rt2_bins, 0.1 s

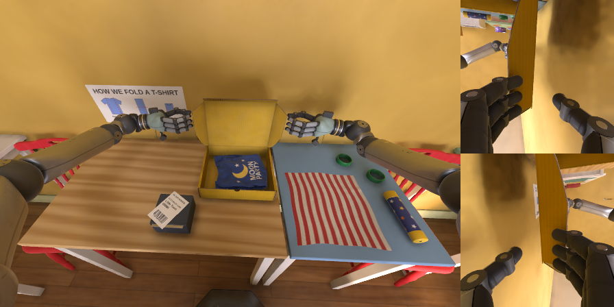R 713 -219 227, 25 97 0, -97 25 0, 40, tips 0 -30 145, 23 28 147, 0 28 146, -23 28 147. L 720 191 229, 22 -97 1, 97 22 0, 40, tips 0 30 145, 23 -28 146, 0 -28 147, -23 -28 147. Base. Head 2 46. Camera 137 2 632, 69 2 -72, 3 -100 0

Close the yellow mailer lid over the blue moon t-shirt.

0 129 131 128 128 128 129 174 128 128 128 128 128 128 128 128 128 128 128 128 129 124 128 128 128 126 174 128 128 128 128 128 128 128 128 128 128 128 128 128 128 128 128 128
